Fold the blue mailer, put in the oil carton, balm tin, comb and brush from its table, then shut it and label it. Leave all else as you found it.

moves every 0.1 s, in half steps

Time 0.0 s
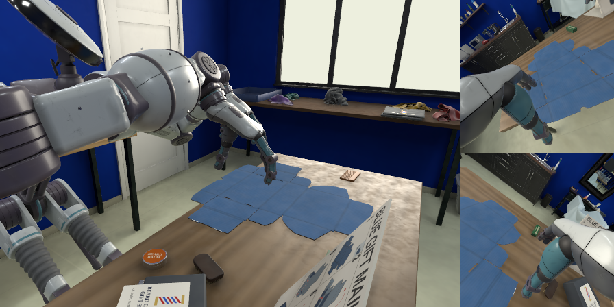C519 R506569418500600500587500451119t521486652i530630654m506630655e429524329 L505578525500600500413500549119t521513652i530370654m506370654e433596609

hold
R500496500e502510499 L500496500
R500486500e507526503 L500486500e502490499
R500474500e509530506 L500474500e503480498
R500462500e507520507 L500462500e502468499
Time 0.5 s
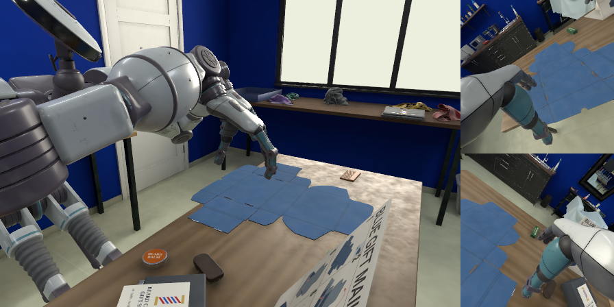C519 R506564418500600500587500451119t521486652i530630654m506630655e430528330 L506574525500600500413500549119t521513652i530370654m506370654e434593609

R498452501499500498500e505510511 L498452501e504458499
R498444501e506502513 L498444501e508452501
R500446500e505496514 L500444500499500498500e508452501
R502454499e504492512 L502452499e506456501
R500462500e501488509 L500462500e503462500
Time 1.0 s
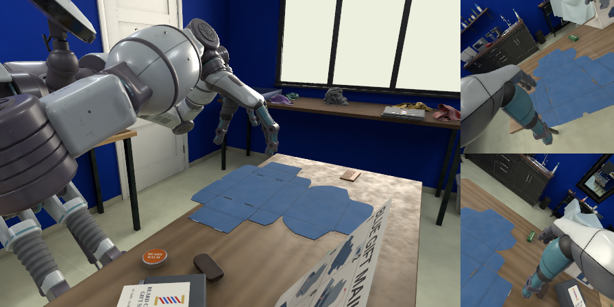C519 R506550418500600499587499451119t521486652i530630654m506630655e432528333 L505560525501600500413501549119t521513652i530370654m506370654e436581609

R500464500e501486509 L500466500e502466499
R500462500e501486509 L500462500e504464499
R500462500e501486509 L500462500e504464499
R500466500e501486509 L500464500e503466498
R500464500e501486512 L500464500e503466498
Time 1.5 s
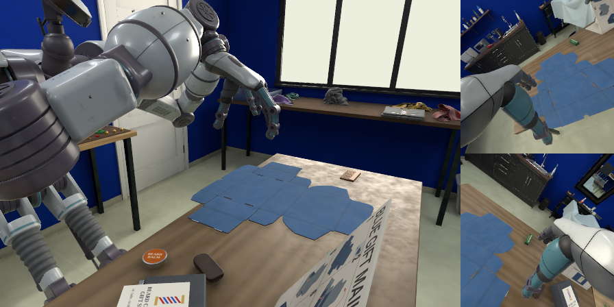C519 R506540418500600499587499451119t521486652i530630654m506630655e432525335 L505550525501600500413501549119t521513652i530370654m506370654e437572609

R500462500e501484512 L500462500e503464498
R500464500e500484510 L500464500e502464499
R500464500e501486512 L500464500e502464499
R500466500e500492514 L500464500e502464499
R500466500e500496517 L500464500e502464499
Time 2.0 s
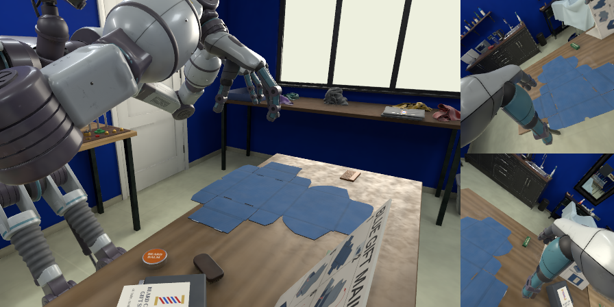C519 R506530418500600499587499451119t521486652i530630654m506630655e432521338 L505540525501600500413501549119t521513652i530370654m506370654e437562609

R500472500e500502517 L500472500501500502500e498468497
R502486499e496504515 L500484500e495478496
R502500499501500502500e497506510
Re501506504
hold
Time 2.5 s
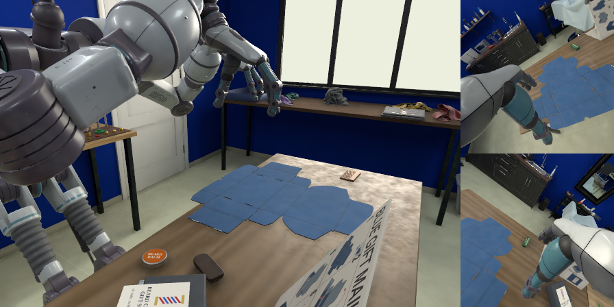C519 R506528418499600500587501451119t521486652i530630654m506630655e431523341 L505537524500600500413500549119t521513652i530370654m506370654e436557609

hold
hold
hold
L500500500 B499502501
B499506502
B498510503
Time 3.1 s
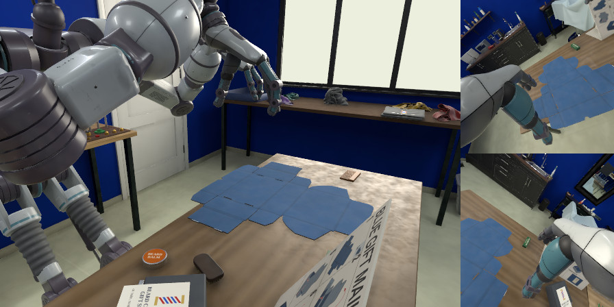C519 R506527419500600500587500451119t521486652i530630654m506630655e432522342 L505537526500600501413500549119t521513652i530370654m506370654e436557610

B497514505
B496517507
B496520508
B495523508
B494527509
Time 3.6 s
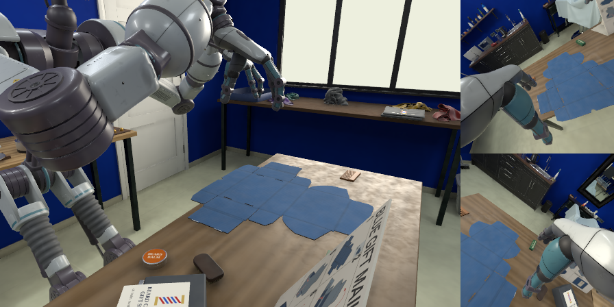C519 R511527433500600500589500454119t521486652i530630654m506630655e438522354 L507537539500600500412500547119t521513652i530370654m506370654e436557621

B493530511
B493532512
B493533513
B492535513
B492537513
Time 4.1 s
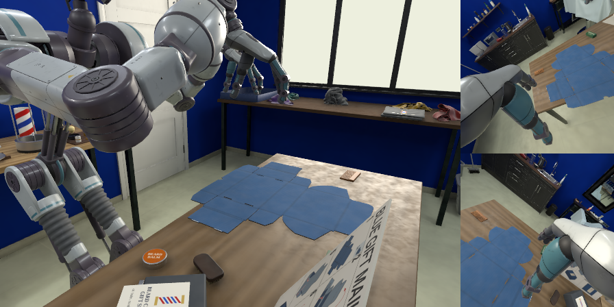C519 R518527457500600500591500458119t521486652i530630654m506630655e448522375 L509537564500600500410500543119t521513652i530370654m506370654e434557642

B492538514
B491538515
B491538514
B491538514
B492538514
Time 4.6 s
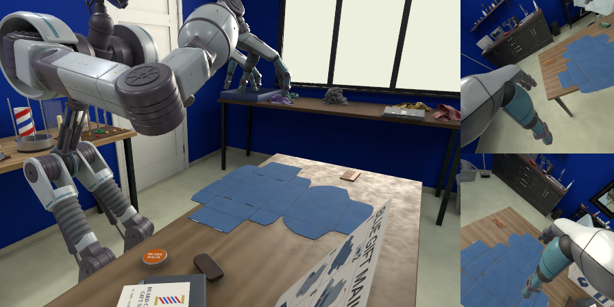C519 R524527487500600500593500463119t521486652i530630654m506630655e459522401 L510537592500600500407500538119t521513652i530370654m506370654e430557667

B492537514
B492535513
B492534512
B493532512
B494529511
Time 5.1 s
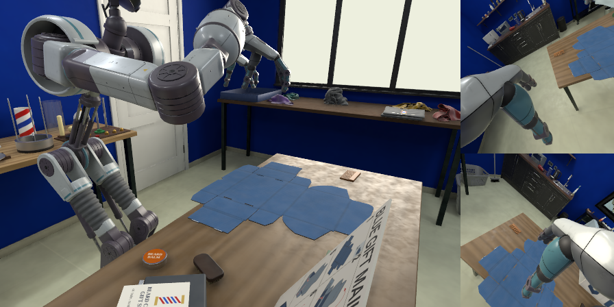C519 R528527514500600500594500467119t521486652i530630654m506630655e468522425 L509537619500600500406500533119t521513652i530370654m506370654e426557689

B494526510
B495524509
B496521508
B496517506
B497514505
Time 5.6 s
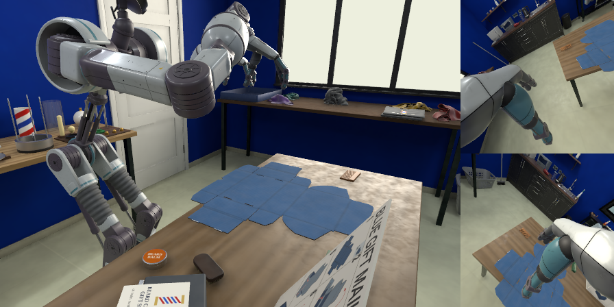C519 R531527532500600500595500470119t521486652i530630654m506630655e473522441 L508537636500600500405500530119t521513652i530370654m506370654e423557704

B498510504
B499506502
hold
R500500497500500500500
hold
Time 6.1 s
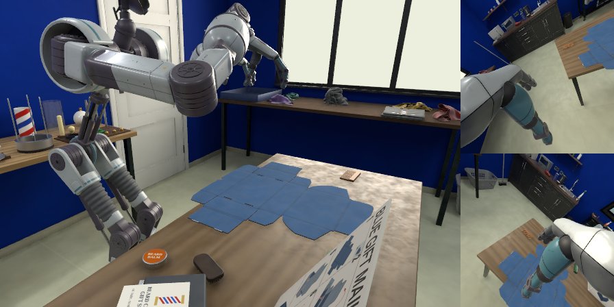C519 R531527536500600500596500471119t521486652i530630654m506630655e474522444 L508537640500600500404500530119t521513652i530370654m506370654e422557707

hold
hold
hold
Rt506503501i500503499m500501500
Rt542529502i502516493m500510499
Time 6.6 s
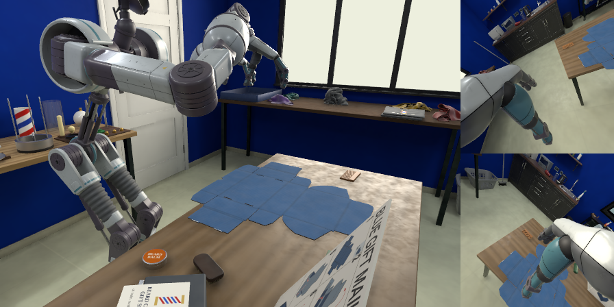C519 R531527536500600500596500471119t522487652i530630653m506630655e474522444 L507537640500600500404500530119t521513652i530370654m506370654e422557707

Rt570566487i505533481m500527494
Rt567598462i507542470m500545482
Rt523609442i505529476m501541479
Rt487582451i503516485m501526483
Rt475546472m501513489
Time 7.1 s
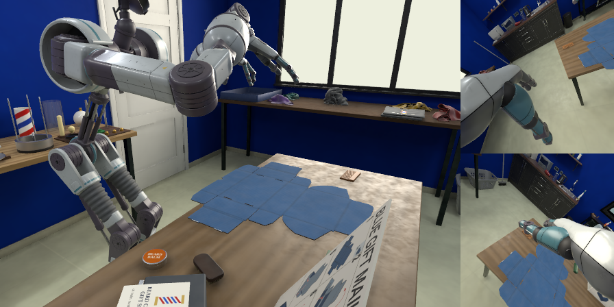C519 R531527536500600500596500471047t593609602i537673625m506680634e474522445 L507537640500600500404500530119t521513652i530370654m506370654e422557707

Rt486514492i500498502
Rt495503500i499478514m500491506
Rt500498502i497450516m500461517
Rt503496503i497439506m500435513
Ri498452495m500437500
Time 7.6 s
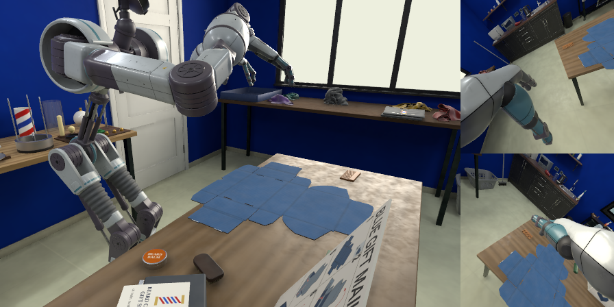C519 R531527536500600500596500471000t580622596i534627640m507647646e474522444 L507537640500600500404500530119t521513652i530370654m506370654e422557707

Rt503497502m500461494
Rt502498501
Rt502497501i500496496m500493497
Rm500496497
Lm500501500
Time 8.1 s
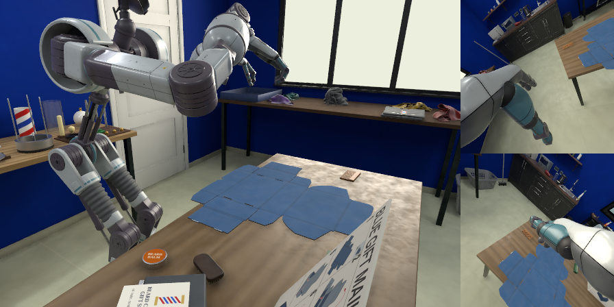C519 R531527536500600500596500471000t583618598i533601630m507606638e474522444 L507537640500600500404500530119t521513652i530370654m506370654e422557707

Li497500500m500518500
Li495500500m500550485
Li493500499m502567457
Li494500499m503555442
Lm503527454
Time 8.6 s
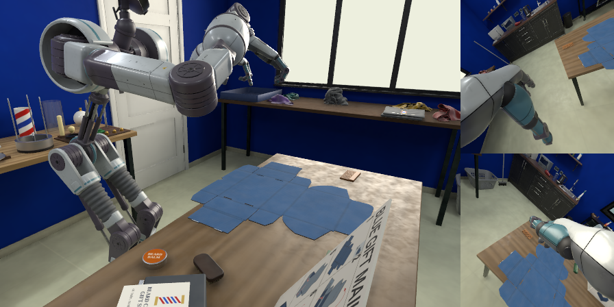C519 R531527536500600500596500471000t583618598i533601629m507605638e474522444 L507537640500600500404500530089t521514652i523371653m507438616e422557707

hold
hold
Lm500500498
hold
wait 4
R522528458503504500500e473472448 Lt500498500i500509502
